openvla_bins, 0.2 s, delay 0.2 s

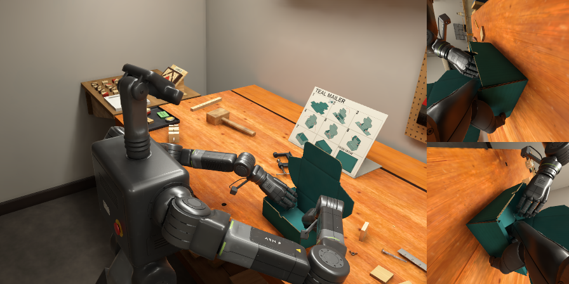R 361 319 1354, 43 73 53, -52 -28 81, 25, tips 15 27 125, 21 66 125, 4 66 125, -13 67 122, -28 69 109. L 273 226 1501, 61 42 67, -47 -48 74, 27, tips 15 -29 123, 21 -70 125, 4 -72 125, -13 -70 122, -28 -72 109. Base. Camera 934, 0 -89 -46

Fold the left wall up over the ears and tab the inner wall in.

128 128 128 128 128 128 62 128 128 128 128 128 128 128 128 128 128 128 128 128 128 128 129 132 131 132 128 129 42 127 132 130 128 126 129 128 128 128 128 129 128 128 129 128 128 128 128
